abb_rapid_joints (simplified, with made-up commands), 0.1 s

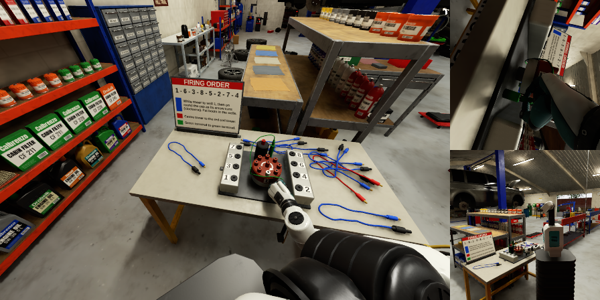R joints -54 54 120 -55 -54 47, 274 -460 62, 30 -83 -47, 95 32 3, 0, tips 15 36 105, 19 57 107, 7 45 63, -10 43 56, -22 42 51. Torso joints 365. Base. Head -30 42. Camera 73 -46 652, 63 -37 -69, -50 -87 1
MoveAbsJ [-54.5,54.4,119.6,-54.9,-53.7,46.7], v10, fine, tool0;
g_MoveTo 0.0;
Set_thumb [15.3,36.4,104.5];
Set_index [18.5,57.0,107.1];
Set_middle [6.6,45.3,62.6];
Set_ring [-10.3,43.0,55.8];
Set_little [-21.8,41.7,51.1];
Set_torso [365.1];
Set_base [0.0,0.0,0.0];
Set_head [-29.9,42.1];

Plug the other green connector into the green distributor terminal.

MoveAbsJ [-51.6,48.8,116.6,-57.5,-50.3,46.2], v300, fine, tool0;
g_MoveTo 0.3;
Set_thumb [20.5,57.8,90.9];
Set_index [23.5,35.8,91.4];
Set_middle [6.6,44.5,62.3];
Set_ring [-10.5,43.3,55.5];
Set_little [-21.2,41.3,51.6];
